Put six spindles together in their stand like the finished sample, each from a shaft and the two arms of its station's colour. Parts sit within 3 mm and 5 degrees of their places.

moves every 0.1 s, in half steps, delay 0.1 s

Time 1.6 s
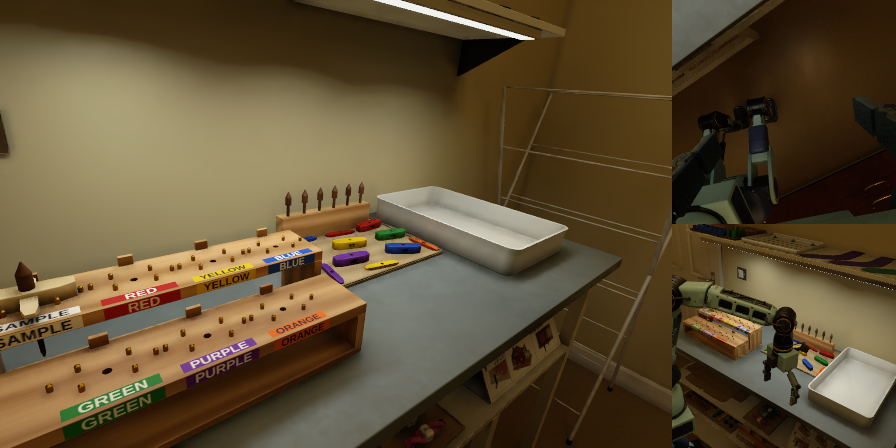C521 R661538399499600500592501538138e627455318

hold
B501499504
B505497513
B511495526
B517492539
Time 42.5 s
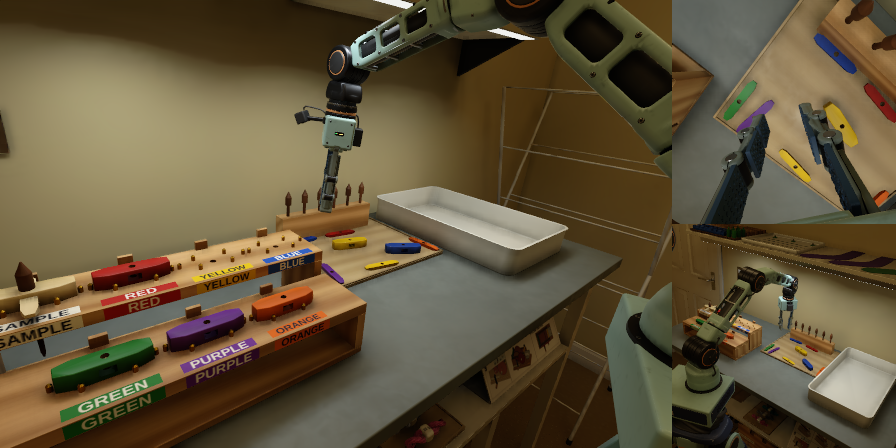C521 R499564454491600498491501600038e562468390

R564562589501468492500
R553572573501472492500
R535574549504476492500
R520566528504480495500
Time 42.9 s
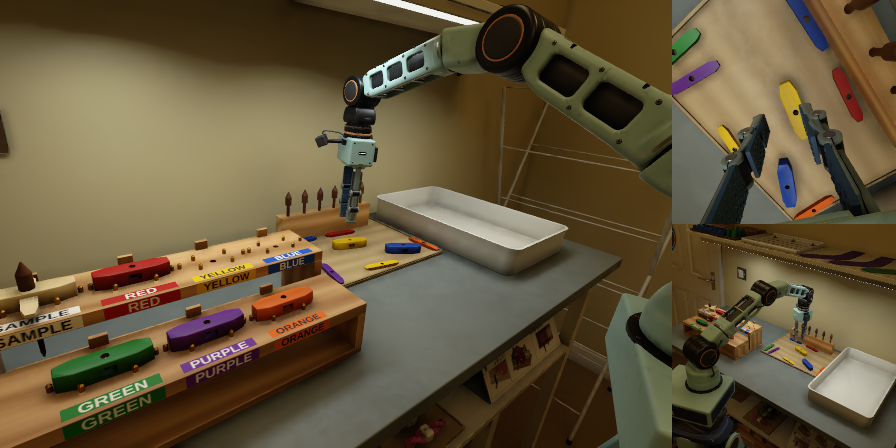C521 R512578471498600497469502595038e564483403

R507548513503486498500
R502530506503492498500
hold
hold
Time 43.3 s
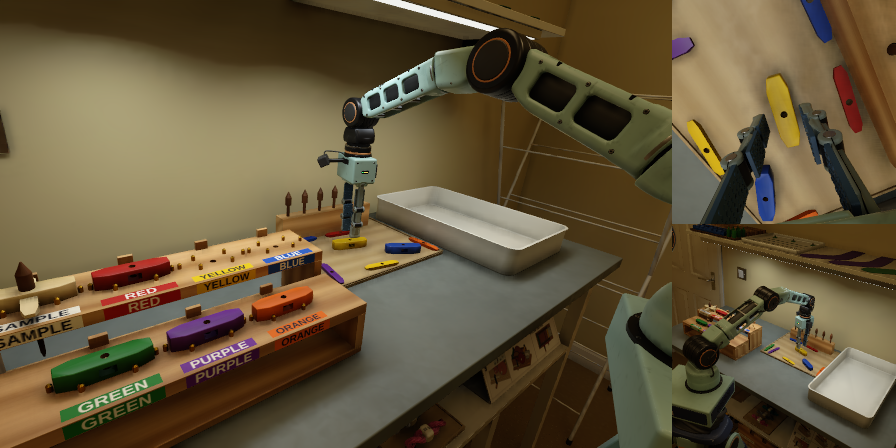C521 R513587474500600499460501592038e563490406

hold
hold
R502516499
R502532499
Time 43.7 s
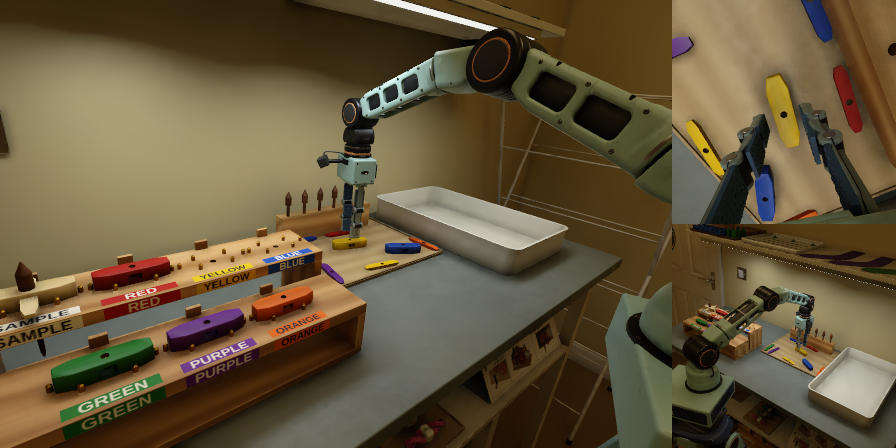C521 R513587474500600499460501592038e563490406

R503538500
R500530500
R500518500
hold
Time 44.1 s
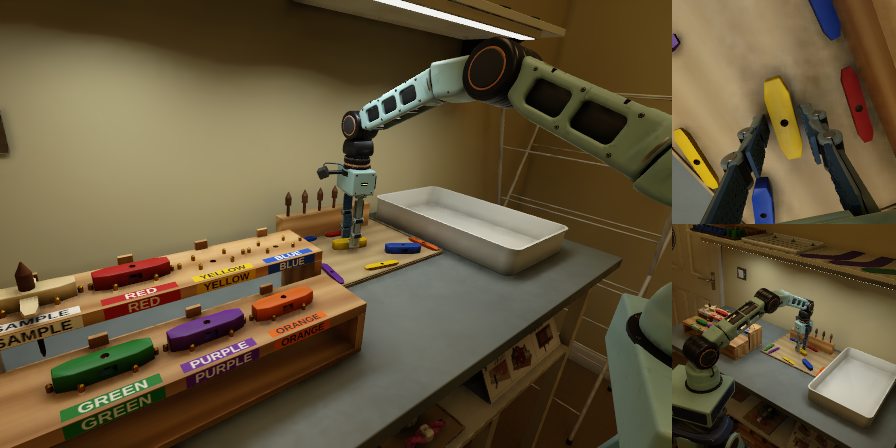C521 R514595473500600499460501592038e562493407

hold
R500498500500500500462
hold
hold
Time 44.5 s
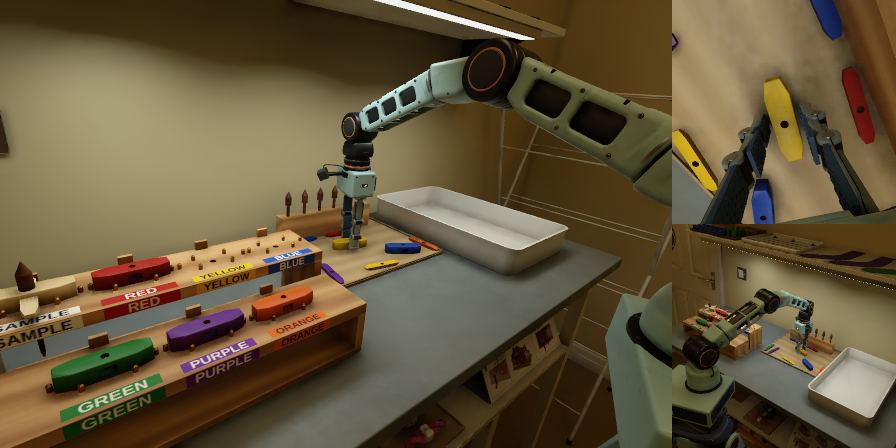C521 R514595473500600499460501592037e562493407

hold
hold
hold
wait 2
R499474498
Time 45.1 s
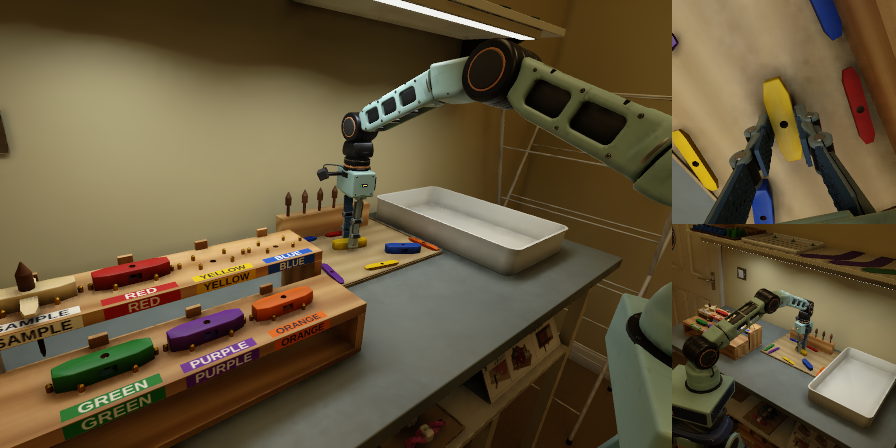C521 R514595473500600499460501592025e562493407

R495444494
R485418476500498500500
R473408456500494500500
R458412434500492500500
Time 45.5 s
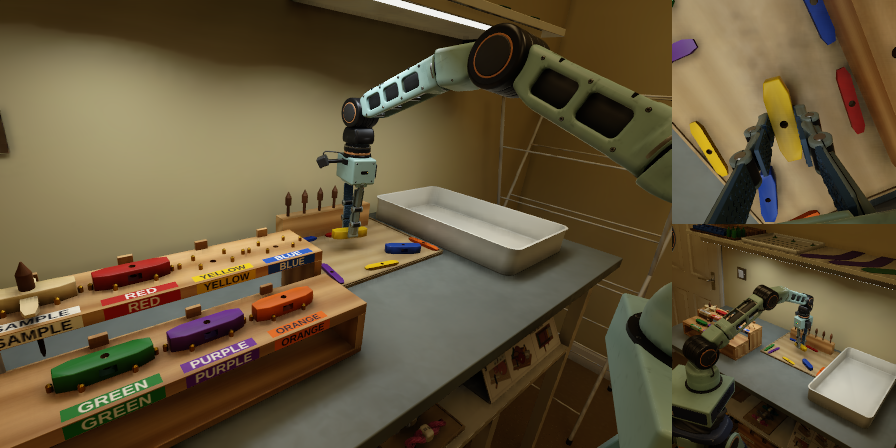C521 R512585471500600499460501592025e563487405

R449426419499492498500
R443442411499492498500
R440452407498494501500
R438460404498494501500
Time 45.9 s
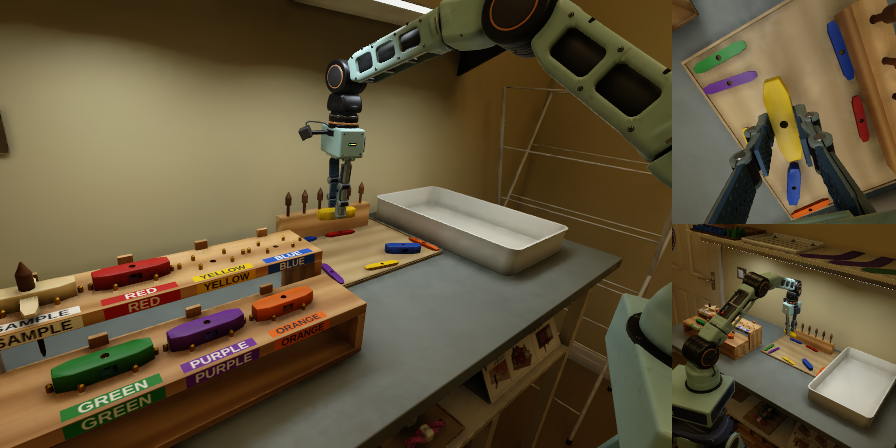C521 R502568455500600500454500589025e561473394

R435466404497492500500
R435472404499492498500
R436474401500492500500
R435472399498492501500
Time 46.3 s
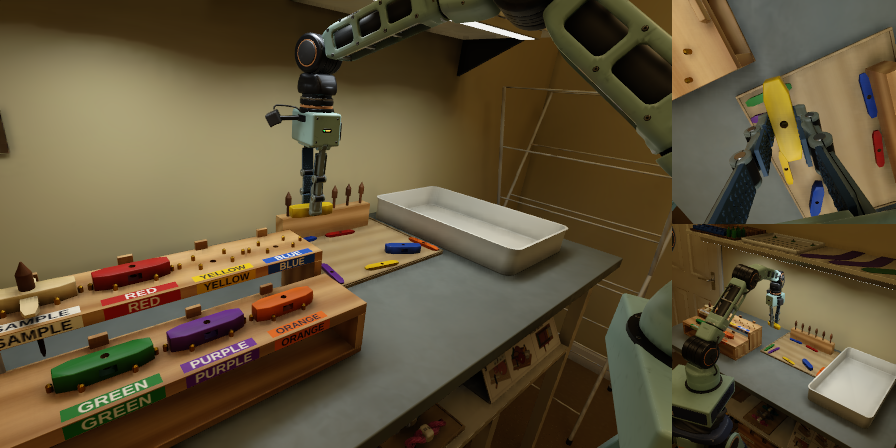C521 R488560434500600499449501586025e556466383

R433476398497492500500
R434480402497492500500
R435482399500492500500
R435486399500492500500
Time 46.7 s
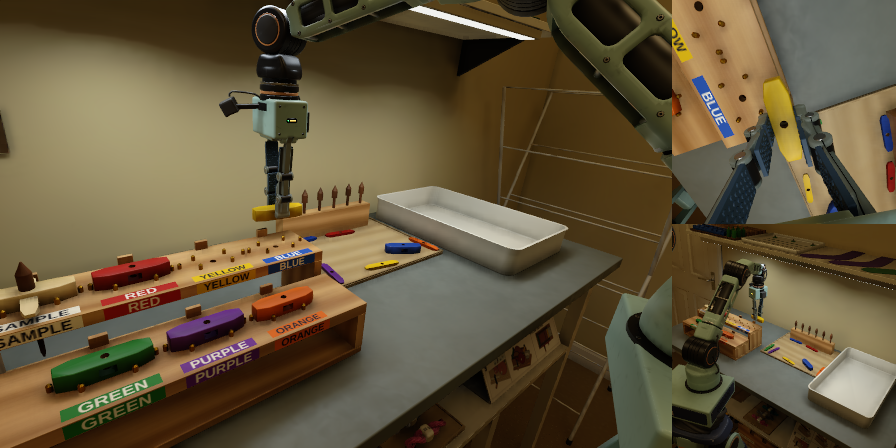C521 R475555414501600499445502583025e550465374

R436494401498492501500
R440508410498494501500
R449520423498494501500
R466530450
